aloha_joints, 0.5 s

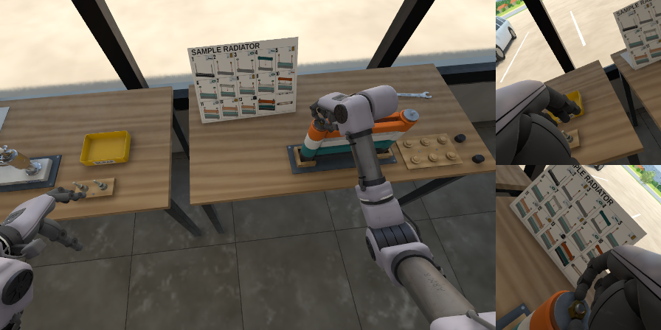R joints 23 21 95 26 -81 -8, 584 -380 240, 0 -2 -100, 98 18 -1, 11, tips 15 28 108, 22 64 109, 5 44 73, -11 40 65, -27 38 59. L joints 6 36 136 38 -93 33, 449 310 336, 0 -20 -98, -100 0 0, 96, tips 15 12 123, 26 -105 124, 5 -106 125, -16 -106 122, -40 -102 103. Torso joints 602. Base. Head -17 64. Camera 219 -18 873, 42 -13 -90, -30 -96 0
[0.099, 0.630, 2.367, 0.670, -1.622, 0.572, 1.00, 0.015, 0.012, 0.123, 0.026, -0.105, 0.124, 0.005, -0.106, 0.125, -0.016, -0.106, 0.122, -0.040, -0.102, 0.103, 0.405, 0.363, 1.659, 0.449, -1.421, -0.142, 0.11, 0.015, 0.028, 0.108, 0.022, 0.064, 0.109, 0.005, 0.044, 0.073, -0.011, 0.040, 0.065, -0.027, 0.038, 0.059, 0.602, 0.000, 0.000, 0.000, -0.300, 1.120]

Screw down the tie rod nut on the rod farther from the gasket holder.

[0.099, 0.629, 2.367, 0.669, -1.624, 0.571, 1.00, 0.015, 0.012, 0.123, 0.026, -0.105, 0.124, 0.005, -0.106, 0.125, -0.016, -0.106, 0.122, -0.040, -0.102, 0.103, 0.729, 0.427, 1.171, 0.984, -1.776, -1.259, 0.11, 0.016, 0.028, 0.108, 0.022, 0.064, 0.109, 0.005, 0.044, 0.074, -0.011, 0.040, 0.066, -0.027, 0.038, 0.060, 0.602, 0.000, 0.000, 0.000, -0.298, 1.120]
